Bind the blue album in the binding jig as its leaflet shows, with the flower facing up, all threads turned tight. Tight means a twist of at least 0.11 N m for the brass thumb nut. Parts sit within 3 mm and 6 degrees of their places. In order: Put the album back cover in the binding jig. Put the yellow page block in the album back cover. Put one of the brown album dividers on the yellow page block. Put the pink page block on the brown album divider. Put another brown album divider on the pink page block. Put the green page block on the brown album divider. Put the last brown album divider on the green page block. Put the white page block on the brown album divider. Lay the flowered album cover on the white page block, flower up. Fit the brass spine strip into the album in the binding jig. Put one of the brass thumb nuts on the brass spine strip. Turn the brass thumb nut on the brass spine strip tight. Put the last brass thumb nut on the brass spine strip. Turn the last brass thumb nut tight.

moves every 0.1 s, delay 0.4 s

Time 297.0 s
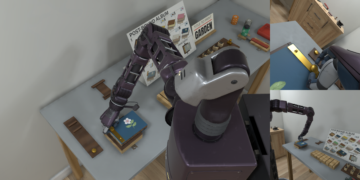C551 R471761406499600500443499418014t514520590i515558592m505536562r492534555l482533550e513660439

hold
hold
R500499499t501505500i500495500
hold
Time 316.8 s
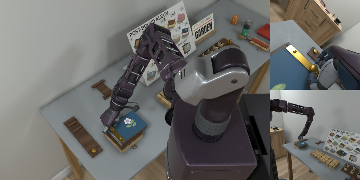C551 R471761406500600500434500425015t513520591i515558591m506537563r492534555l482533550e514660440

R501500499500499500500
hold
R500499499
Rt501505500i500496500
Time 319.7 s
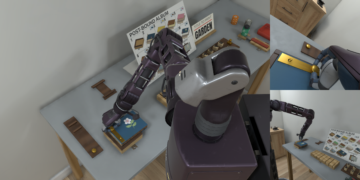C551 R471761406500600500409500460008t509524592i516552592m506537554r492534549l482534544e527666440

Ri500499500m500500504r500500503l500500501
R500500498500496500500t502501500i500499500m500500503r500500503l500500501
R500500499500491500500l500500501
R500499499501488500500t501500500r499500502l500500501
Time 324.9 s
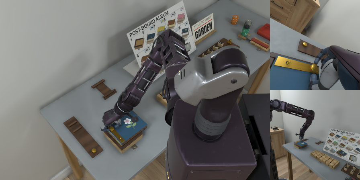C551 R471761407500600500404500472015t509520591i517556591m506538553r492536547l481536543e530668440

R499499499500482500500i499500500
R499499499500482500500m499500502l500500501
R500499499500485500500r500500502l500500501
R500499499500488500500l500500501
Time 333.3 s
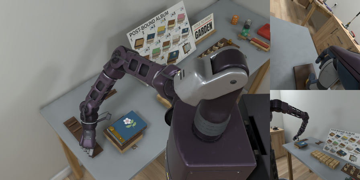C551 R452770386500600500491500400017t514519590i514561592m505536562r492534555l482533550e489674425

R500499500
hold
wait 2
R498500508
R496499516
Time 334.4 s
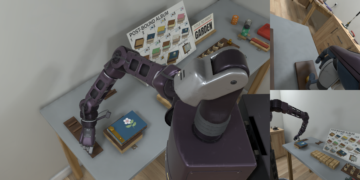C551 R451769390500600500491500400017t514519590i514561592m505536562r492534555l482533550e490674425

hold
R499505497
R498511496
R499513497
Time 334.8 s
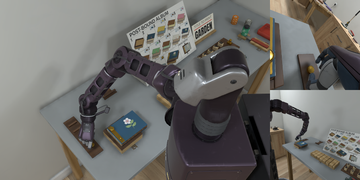C551 R450770394500600500491500400017t514519590i514561592m505536562r492534555l482533550e490674425

R501511498
R501507498
hold
hold
Rt501505500i501495500
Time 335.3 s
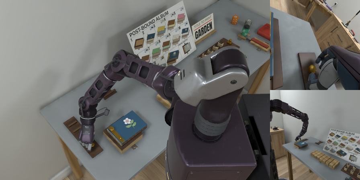C551 R449774394500600500491500400017t514519590i514561592m505536562r492534555l482533550e489679422

hold
Ri501495500
Ri500495500
Ri500495500
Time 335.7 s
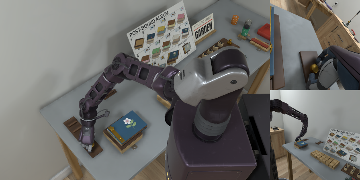C551 R449775393500600500491500400016t514519590i514560592m505536562r492534555l482533550e489679422

Rt500501500i500495500
Rt499499500i500499499
Rt500502499i501497498m500500499r500500499l500500499
Rt500505498i501495497m500500497r500500497l500500498
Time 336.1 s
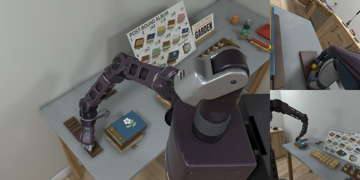C551 R449775393500600500491500400009t515523590i515554592m505536562r492534555l482533550e489679422

Rt501506497
Rt501507497i501493497m500500497l500500498
Rm500500497r500500498l501500498
Rt500506498r500500498
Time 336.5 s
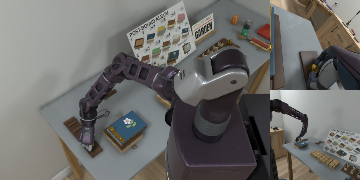C551 R449775394500600500491500400008t514524590i515552591m505536561r492534554l482533549e489679422

Rt500503499i501494498m500500497r500500498l500500498
Rt500501500i501496499r500500498l500500498
R501498499m500501498r500501498
R501490500m500501500r500501499l500501499
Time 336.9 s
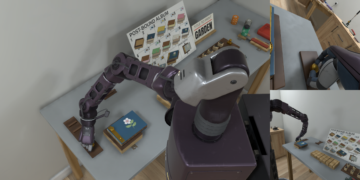C551 R449775394500600500491500400007t515525590i515553592m505536557r492534552l483533546e489679422

R500480500t499502499l500501500
R500467499
R502460499500498500500
R507462499500492500500r500501500
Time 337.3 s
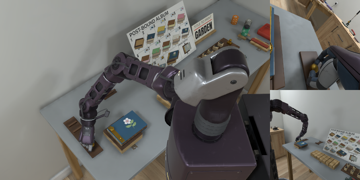C551 R449774394500600500490500400008t515524590i515552592m505537555r492534549l482534545e489678423

R512472499500486500500t500503499i500495498
R515485498500483499500i500494497m500500499r500501499
R517495499500481499500t500504498i501494497m500500498l500500499
R517500498500480499500t500505498i501493497r500501498
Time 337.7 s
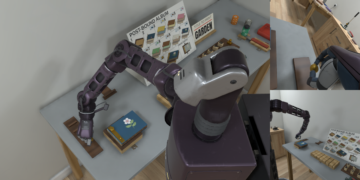C551 R450759394499600500495500400008t515524590i515553592m505537556r492535549l482534545e492667429

R517501499500480500500t500503499i501496498
R517501499500481500500t500502499m500500501r499500500
R518501499500481500500r500499501l500500501
R517501498500481499500m500500502
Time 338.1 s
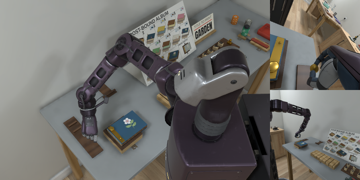C551 R457756394500600500521500402008t515525590i515552592m505537554r492536548l482534544e492664430

R517501498500481499500r500500501e495498497
R517501499500481500500e494497497
R517500499500480500500e496497498
R517501499500480500500e499502499
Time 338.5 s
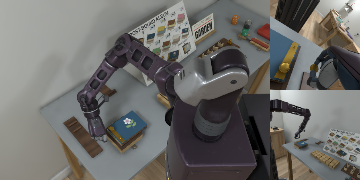C551 R464756393500600500547500412008t515524590i515552592m505537555r492535549l482534544e491664429

R517501498500480500500e502505500
R517501499501481500500
R517500499501481500500
R516500499500482500500
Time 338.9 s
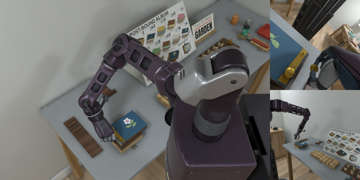C551 R471757393500600500570500429008t515524590i515552592m505537556r491535549l482534545e490664429

R515501498500482500500
R513501499500485500500
R510500499500490500500
R505499499500495499500
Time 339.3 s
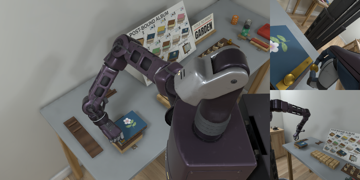C551 R478757393500600500587500451008t515524590i515552592m505537556r491535549l482534545e490664429

hold
R501500499
hold
hold
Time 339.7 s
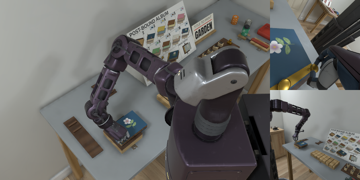C551 R482758393500600500594500465008t515524590i515552592m505537556r491535549l482534545e489664428

R500501502
R500502505
R500503504501501501500
R500503501501503501500
R501502499500505500500
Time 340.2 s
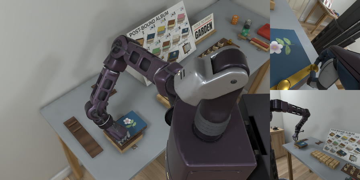C551 R482758393500600500594499465008t515524590i515552592m505537556r491535549l482534545e489665428

R500501499500506500500
R500501499500508500500
R501501499500510500500
R501501499500510500500
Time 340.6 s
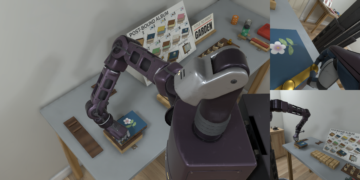C551 R482759395500600500593500463008t515524590i515552592m505537556r491535549l482534545e490665428

R500501499500508500500
hold
R500500499500502500500
hold
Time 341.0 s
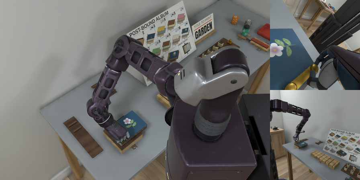C551 R482760395500600500588500452008t515524590i515552592m505537556r491535549l482534545e492665430

hold
R501500499
R501501499
R501502499
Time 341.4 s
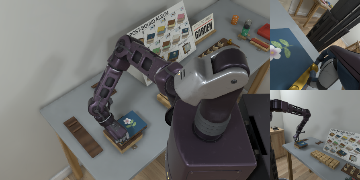C551 R481760394500600500585500447008t515524590i515552592m505537556r491535549l482534545e493666430

R500502499500502500500
R500501499500511500500
R500500499500524501500
R500500500500539501500
R500500500500550500500
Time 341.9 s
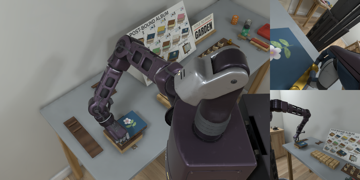C551 R482761394500600500584500446008t515524590i515552592m505537556r491535549l482534545e493666430

R500500500500554500500
R500500500500556500500t501503499i501495498m500500499
R500500500500557500500t501504499i501494498r500500499l501500499
R500500500500555500500t501505498i501493497m500500498
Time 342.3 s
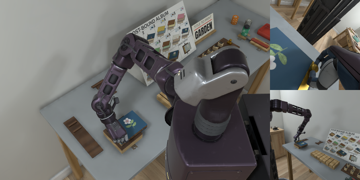C551 R481761394500600500556500417008t515524590i515553592m505537556r491535549l482534545e502665435

R501500500500545500500m500500498r500501498l500501498
R501500500500533501500t501506498i501492497
R501500499500526501500
R501500500500524500500t500506498
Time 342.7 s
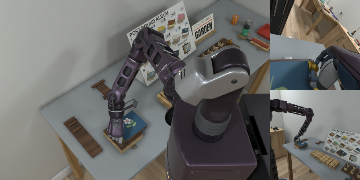C551 R481761395500600500479500402008t515524590i515552592m505537555r492535549l482534544e514662439

R501500500500531499500
R501500500500544500500
R501500499500553500500
R501500498500556501500
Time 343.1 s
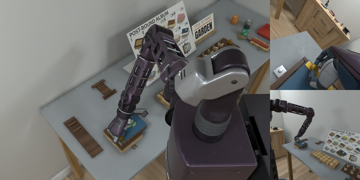C551 R481761395500600500436500423008t515525590i515552592m505537553r492536547l481535543e521662441

R501500498500553500500
R501500498500546500500
R501500497501532500500t501503499i501496498
Rt501500500i500499500
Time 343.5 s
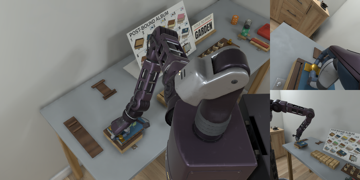C551 R481761396500600500403500477008t515524590i515552592m505537553r492536547l481535543e523667440

R500500497500497500500t500498500i500502500
R500500498500482500500t499495501i499504500
R499500498500468500500t499493500i499507499m500499502r500500501l500500501
R499499498500455500500t499496500m500500505r500500503l501498504
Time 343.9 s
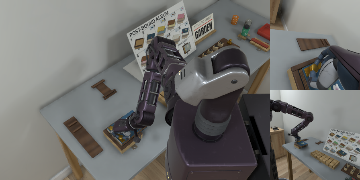C551 R482761396500600500405500533008t514524591i515552592m505537553r492536547l481535543e522674437

R499499499500447500500t500499499m500499506r500499504l500499503
R499499499500445499500i500501500m500500505r500498506l501498504
R499499499500452499500m500500504l500500503
R499499499500465500500t500501500m500500503
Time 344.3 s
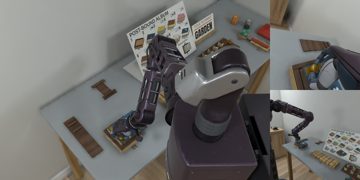C551 R482761395500600500400500502016t514519591i514557592m505537554r492536548l481535543e523668440

R499499498499476500500r500500502l500500501
R499499497499480500500l500500501
R499499498500481500500
R499500499500479500500
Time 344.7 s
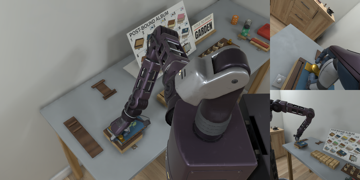C551 R482761395500600501423501436017t514519590i514560592m505537561r492534554l482533548e523663441

R499500498500467500500
R499500498500454500500e477503494
R499500499501447499500
R501500499502445499500
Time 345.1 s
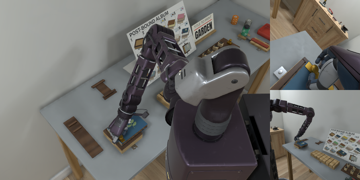C551 R481761395500600500445500416016t514519590i514560592m505536562r492534555l482534549e517661440

R500499499501445500500
R500500498500445499500
R501500497501444499500e468509482
R500500497501445500500
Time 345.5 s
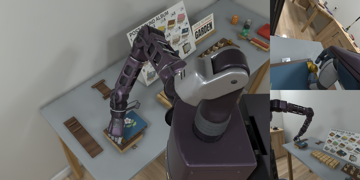C551 R481761395500600500508500400016t514519590i514560592m505536562r492534555l482534549e506663437

R501500498500449500500
R501500498500455500500t500504500i500495500l501499501
R501500497500469500500
R501500497501483500500t501504500i501495500
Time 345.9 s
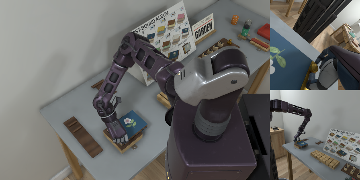C551 R482761395500600500577500436016t514519590i514560592m505536562r492534555l482534549e493666430

Rt501503500i501495500
R501500499500498500500
Rt500502500i499500500
Rt500499499i500498499
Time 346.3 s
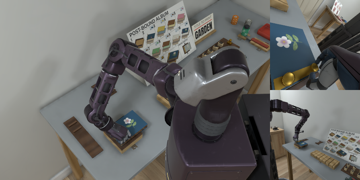C551 R482761394500600500599500486011t514522591i514556592m505536562r492534555l482533550e486666425

Rt500502498i501495497m500500499r500500499l500500499
Rt500504497i501492496m500500497r500500497l500500498
R500500498i501493497
Rt500506498i501493497m500500497l501500498
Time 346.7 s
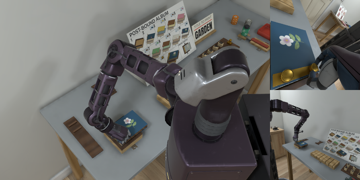C551 R482761394500600500599500490008t514524590i515553592m506536562r492534555l482533550e486667425

Rt501504499i501494498m500500497r500500498l501500498
Rt501502500i501496499r500500498
Rt501501500m500500497r500500498l500500498
Rm500501498r500500498
R500500499500505500500r500501498l500501499
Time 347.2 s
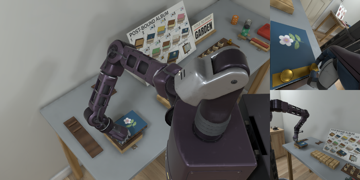C551 R482761394500600500599500489007t514525590i515552591m506536558r492534552l483533547e486667425

R500500499500516500500
R500500499500531500500
R499500500500545500500
R499500500500554500500
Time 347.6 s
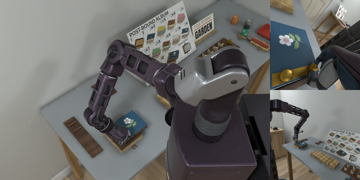C551 R482761394500600500599500487008t515525590i515552592m506537555r492534550l482533546e486667425

R500500500500557500500t499503499m500500501
R500500500500558500500i500496498l500501499
R500500500499558501500t500504498i500495498m500500499r499501499
R501499500499558501500t501505498m500500498
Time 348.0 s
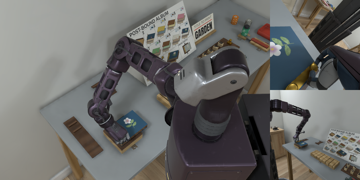C551 R481761394500600500576500435008t515524590i515552591m506537555r492535549l482534545e495666431

R501499500500558500500t501506497i501495498r500501498l500500499
R501500499500552500500i501494498m500500498
R501499498500541501500l500500499
R501499498500533500500
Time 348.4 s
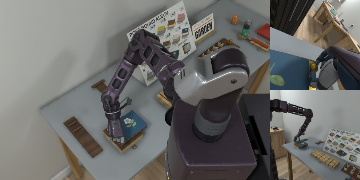C551 R481761395500600500503500400007t514524591i515551591m506537555r491536549l482535544e510664438

R502500498500530500500
R502500498500535500500
R501500498500546500500
R501500498500554500500
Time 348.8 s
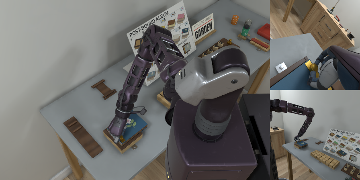C551 R481761395500600500443500418007t514525590i515551591m506537553r492536547l482535543e518662440

R501499497500556500500
R501500497500553500500
R501500497500546500500
R501500497500532500500t501503499i501497499
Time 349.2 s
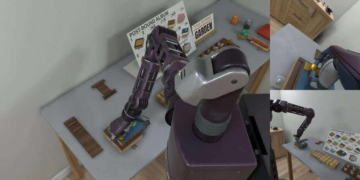C551 R481761396500600500406500467007t514525590i515551592m506537553r492536547l482535543e522665440

R501500497t500500499i500500501
R500500497500496500500t500498500i500502500
R500500497500482500500t499495501i499504500
R499499498500468500500t500493501i499507499m500499502r500500501l500500501
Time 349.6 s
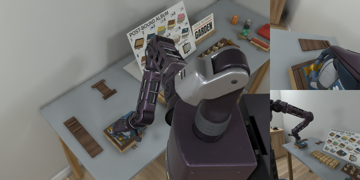C551 R482761396500600500405500531007t514525590i515552592m506537553r492536547l482535543e521673438

R499499498500455500500t500496500i499507499m500500505r500499504l500499503
R499499499500447500500t500499499i499504499m500500506r500499503
R500499499500444500500i500501500m500500505r500498505l501499505
R500499499500450500500t500501500m500500505r500500503
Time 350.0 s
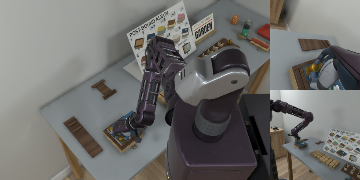C551 R482761395500600500401500510014t513520591i514556592m506537553r492536547l482535543e522670439

R500499499500462500500
R499499498500472500500r500500502
R498499497500475500500r500499502l500499501
R498499497500473500500
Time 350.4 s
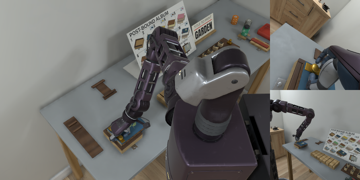C551 R482761395500600500420500440017t513519590i514560591m506537560r492534553l482533548e523663441

R499500498500463499500
R500500499500453499500
R500500499501447499500
R500500498501445500500
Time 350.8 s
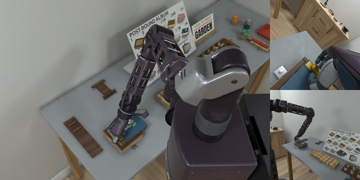C551 R481761395499600500450500413016t513519591i514560592m506537562r492534555l482533550e517662440

R500500498501444500500
R500499497500445499500
R500499497500445499500
R500500498500445500500
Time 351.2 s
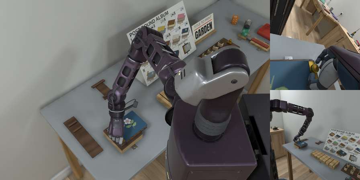C551 R482761395499600500520500402016t514520591i514560592m506537562r492534555l482532550e506663437

R501500498501449500500
R501500497501456500500t501505500i501495500
R500500497500471500500
R501500498500484500500i501495500
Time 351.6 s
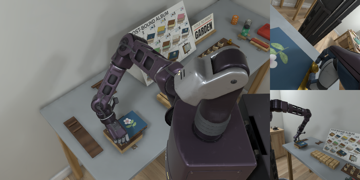C551 R482761395500600499584500445016t514520591i514560592m506537562r492534555l482532550e493666430

Ri500495500
R501500498t500501500
Rt500498500i500499500
Rt500500499i501498499
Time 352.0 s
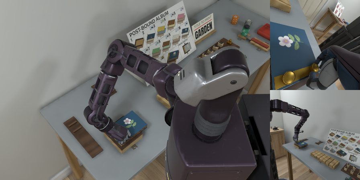C551 R482761394500600500599500488010t514524591i515555592m506537562r492534555l482532550e486666425

R500500498500502500500t500503497i501496497m500500498r500500498l500500498
R500500498500511500500t500505498i501494497m500500497l501500498
R499500499500524500500r500500497
R499499499500540500500t501505499i501493498m500500497l501500498
R499499499500551500500r500500498
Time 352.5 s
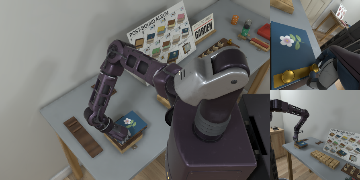C551 R482761394500600500599500489009t514523590i515553592m506537562r492534555l482532550e486667425

R500500500500556500500t501506498m500500497r500500498l500500498
R500500500500558500500r500500498l500500498
R500500500499557500500m500500498r500500498
R500500501499557500500m500500498r500500498l500500498
